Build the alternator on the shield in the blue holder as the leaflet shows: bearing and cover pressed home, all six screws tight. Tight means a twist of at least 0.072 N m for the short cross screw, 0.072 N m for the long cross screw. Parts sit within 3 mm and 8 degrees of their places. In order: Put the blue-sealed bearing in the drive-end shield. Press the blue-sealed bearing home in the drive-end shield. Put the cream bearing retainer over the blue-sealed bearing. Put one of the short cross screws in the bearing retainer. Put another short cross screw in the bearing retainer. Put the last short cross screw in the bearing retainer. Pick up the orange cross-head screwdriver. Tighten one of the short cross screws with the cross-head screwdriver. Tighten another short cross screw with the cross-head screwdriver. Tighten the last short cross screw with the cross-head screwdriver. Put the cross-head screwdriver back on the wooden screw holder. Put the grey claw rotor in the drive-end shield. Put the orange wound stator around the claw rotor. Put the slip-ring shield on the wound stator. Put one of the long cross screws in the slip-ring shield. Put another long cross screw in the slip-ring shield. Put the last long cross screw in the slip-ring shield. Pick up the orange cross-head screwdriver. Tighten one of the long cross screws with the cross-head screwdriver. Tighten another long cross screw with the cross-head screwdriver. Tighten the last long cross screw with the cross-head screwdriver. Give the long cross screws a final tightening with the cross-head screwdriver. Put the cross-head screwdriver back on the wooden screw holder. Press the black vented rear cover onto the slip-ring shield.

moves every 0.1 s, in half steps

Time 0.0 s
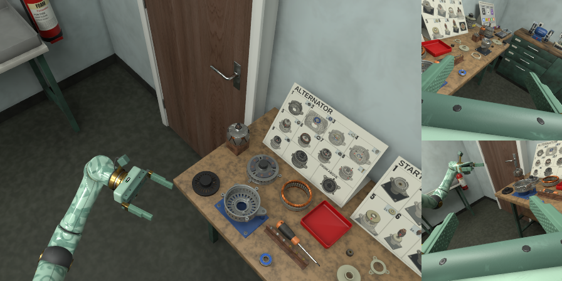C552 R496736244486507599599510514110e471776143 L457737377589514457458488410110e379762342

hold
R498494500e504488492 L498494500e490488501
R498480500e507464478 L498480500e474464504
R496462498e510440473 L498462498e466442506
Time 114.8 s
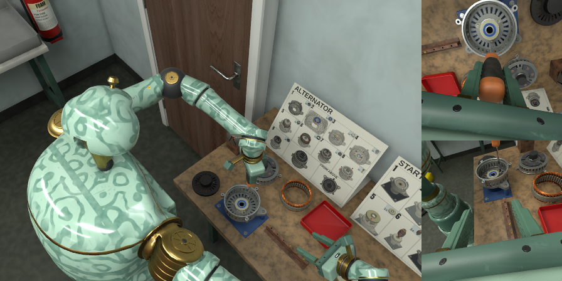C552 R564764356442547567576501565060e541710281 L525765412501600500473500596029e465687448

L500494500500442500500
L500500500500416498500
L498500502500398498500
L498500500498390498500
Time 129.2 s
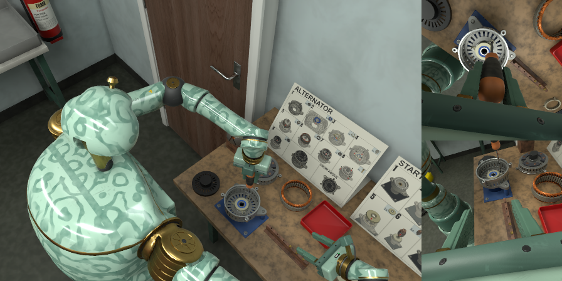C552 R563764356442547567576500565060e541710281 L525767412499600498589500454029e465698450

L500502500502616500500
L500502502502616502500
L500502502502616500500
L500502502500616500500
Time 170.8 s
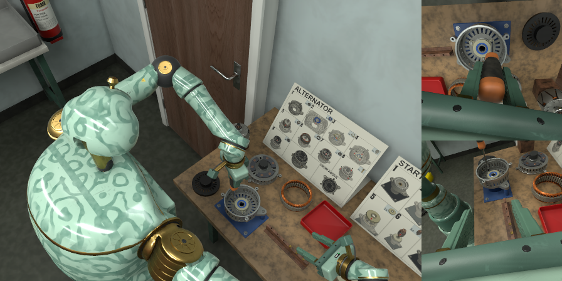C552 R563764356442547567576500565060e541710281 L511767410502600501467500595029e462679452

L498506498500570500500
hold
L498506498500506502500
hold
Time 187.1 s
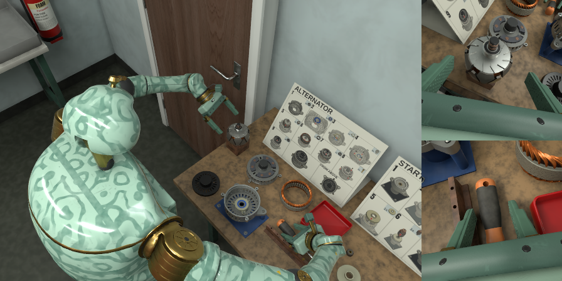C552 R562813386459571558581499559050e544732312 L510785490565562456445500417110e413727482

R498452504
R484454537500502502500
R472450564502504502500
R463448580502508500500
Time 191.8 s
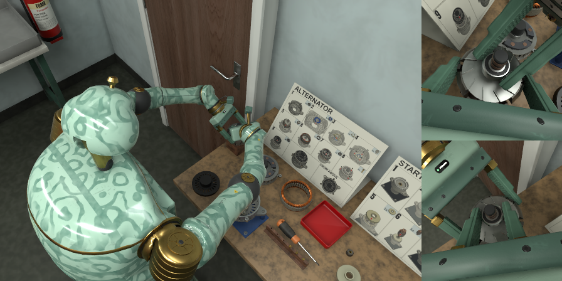C552 R519787487479564574596500527032e516727380 L521796484566562456445500417093e428733474

R498498500500500500490 L500498500500500500490
R498498500500500500490 L500498500500500500490
R498498500500500500490 L500498500500500500490
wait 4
R498490500 L500490500
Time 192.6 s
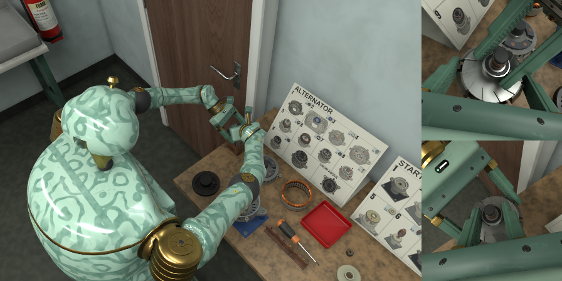C552 R519787487479564574596500527032e516727380 L521796484565562456445500417093e428733474

R498480500 L500480500
R498472498 L500472500
R498468498 L500468500
hold
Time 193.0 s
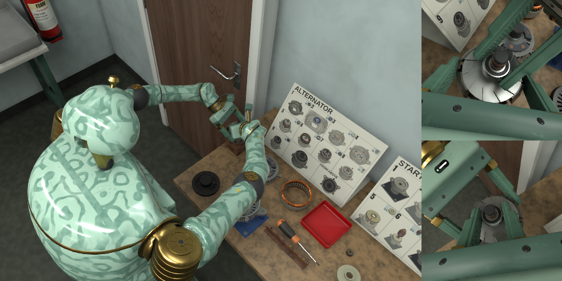C552 R519784487479565573596500527032e519724379 L521792484565562456445499417093e426732476

L500486500
R498492498
hold
R498488498 L500488500
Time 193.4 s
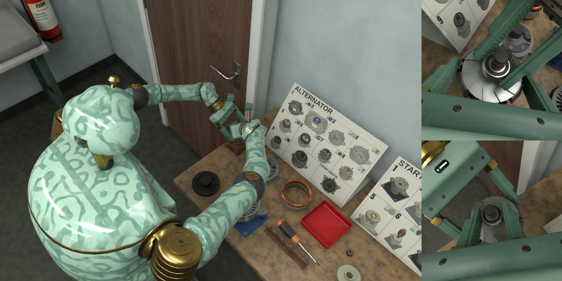C552 R519784487479565573596501527032e519724379 L521792484565562456445499417093e426731476

R498474498 L500474500
R498458498 L500458500
R498444498 L500442500
R498432492 L498436496
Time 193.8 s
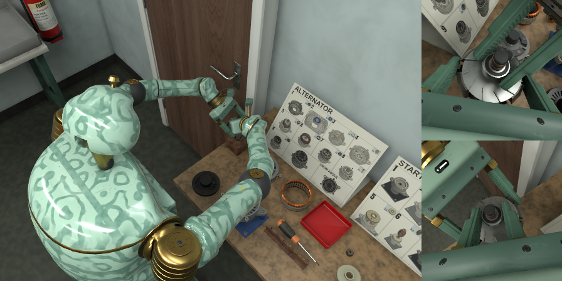C552 R519776487479565573596501527032e523719378 L521784484565562456445499417093e423728479

R499436484 L499440486
R496450472 L496454474500500498500
R493460453 L493466455
R492464437 L492468439
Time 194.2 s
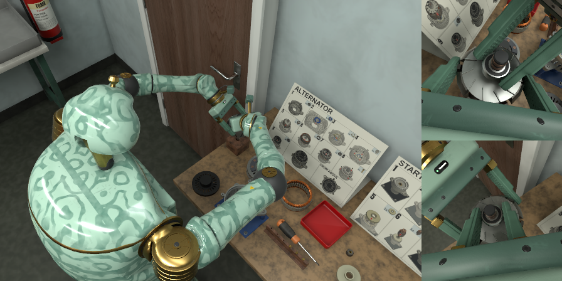C552 R519768481480565573596500526032e532710373 L521776478565562457445500416093e418724482

R491468425 L490472427
R489470419 L489472423e479482513
R487472419e537442450 L487474423e483480511
R485474419e533456446 L487474423e487480509
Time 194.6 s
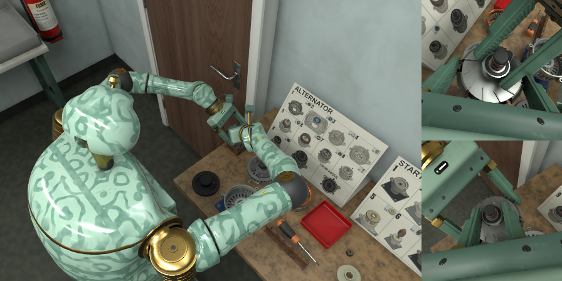C552 R517763467480565574597500526032e542698362 L519773464566562457446499416093e413721485

R485478419e534480436 L487476423
R487480417e532496432 L487480421
R487480417502496502500e528504430 L489480421
R487484419e524506429 L489482421
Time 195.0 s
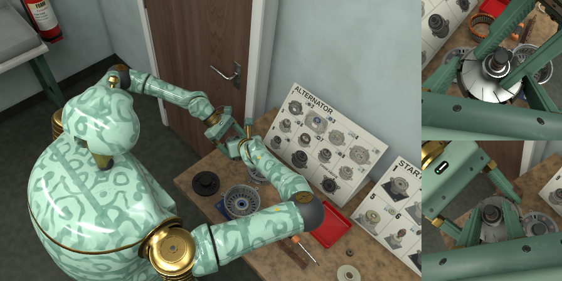C552 R515760448480564574596500526032e549696347 L517769445565563457445500416093e413717486

R487484421e518504433 L489482423
R485486419e514506431 L487484421498502498500
R485486419e510502432 L487484419
R485490419e508498428 L487488419
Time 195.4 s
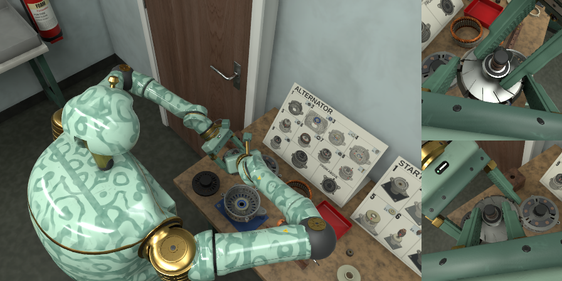C552 R513758431480565574596500527032e552698331 L515768429565563457446500416093e417716485

R487492419e504496428 L489488419
R487494421e501502426 L491492421
R487500421e497508426 L489498421
R486506427e494508430 L490502427498502496500
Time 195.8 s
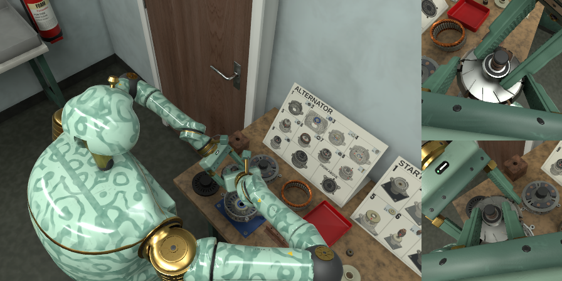C552 R511758415480565574596500527032e553699315 L514768412565563457446500416093e422723482

R487516443e493512447 L491514443
R490524461e492518467 L494520462
R491528481e495522484 L497524482
R494524494 L498520494
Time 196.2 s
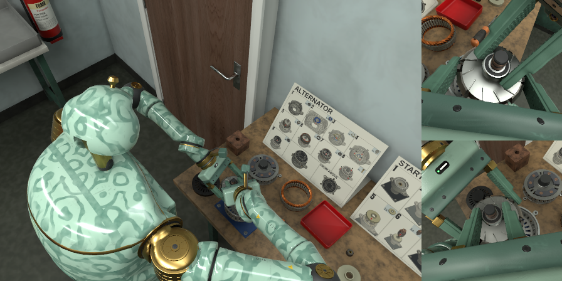C552 R511764408480565574596500527032e551703307 L513774406565562457445500416093e424730477

R494512498 L498508498500502498500
hold
R494496498 L498492498
hold
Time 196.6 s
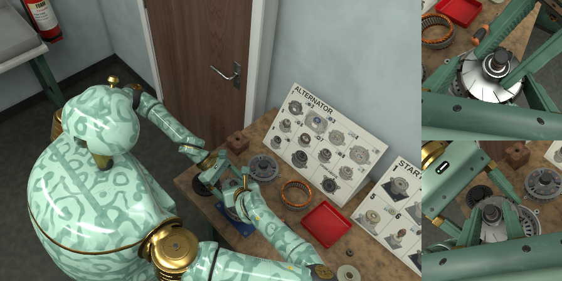C552 R511766408480564574596500527032e551705307 L513775405565562457445500416093e424731477

R496498500 L502494500
R508502500 L514498501
R522506501502498502500 L526502504
R530510504 L534506504
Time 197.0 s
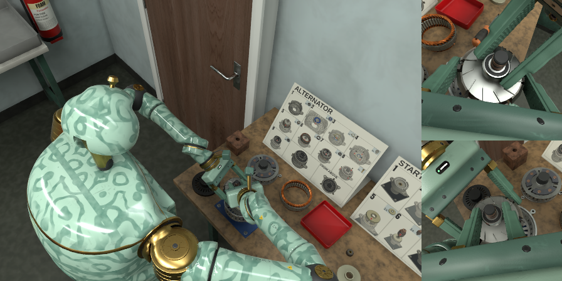C552 R514767408479564574596500527032e551704306 L517777406565562457445500417093e426731476

R530512504 L534508504
R520512503 L524508503
R506512500 L510508503502500498500
R498512498 L502508500
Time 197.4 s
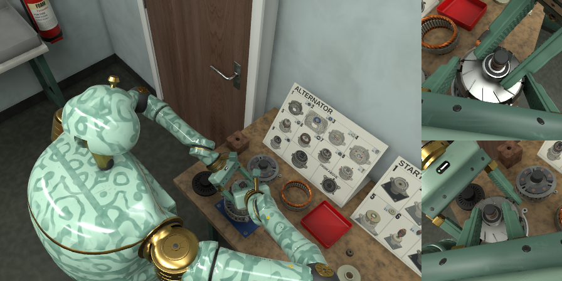C552 R519771409479564574596500527032e551704307 L521781407565562457445500417093e429732474

R494512498 L500508500
R494514498 L498510500
R494514500e496524500 L498508500
Re496518500 L498502500
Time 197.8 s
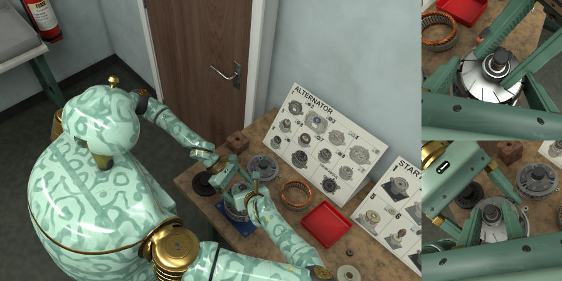C552 R519775409479564574596500527032e551708307 L521784407565563457445500417093e429734473

hold
hold
hold
R494510498 L500504498
R494522498 L500518498
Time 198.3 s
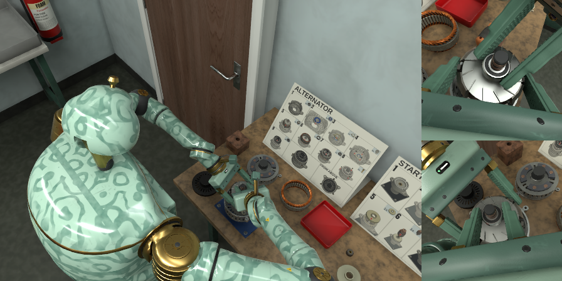C552 R519775409479564574596500527032e551709306 L521785407565563457445500417093e429734472

R494528498 L498524498
R494526500 L498522500
R494522500 L498518500
R494520498 L500516498e504502496
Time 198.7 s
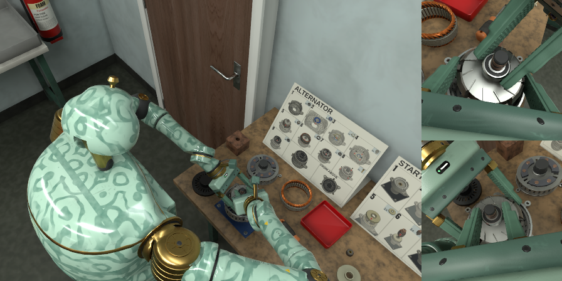C552 R519781409479564574596500527032e550714307 L521791407565562457445501417093e428738470

R494514498 L500510498e506500498
R494510498 L498506498e502502498
Le500502498
R494504498
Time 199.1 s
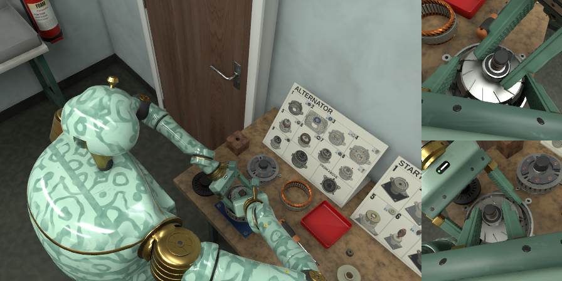C552 R519784409480563575596499527032e549716307 L521794407566562457445501417093e429738470

hold
hold
R494510500498500502520 L500502498498500500517
hold
hold
